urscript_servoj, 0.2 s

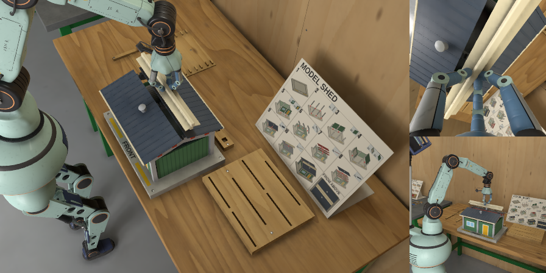R joints 29 13 96 5 65 -31, 411 -221 242, 1 1 -100, 100 0 1, 8, tips 0 -21 147, 6 5 146, -6 4 146. Torso joints 285. Base. Camera 47 -1061 1218, 30 51 -81, 86 -50 0
servoj([0.5107, 0.2186, 1.6819, 0.0845, 1.1280, -0.5442])
rq_move(241)
set_thumb([0.000, -0.021, 0.147])
set_index([0.006, 0.005, 0.146])
set_middle([-0.006, 0.004, 0.146])
set_torso([0.285])
set_base([0.000, 0.000, 0.0000])

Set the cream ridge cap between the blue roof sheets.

servoj([0.5090, 0.2050, 1.7022, 0.0747, 1.1165, -0.5432])
rq_move(255)
set_thumb([0.000, -0.012, 0.143])
set_index([-0.001, -0.001, 0.142])
set_middle([0.001, -0.001, 0.142])
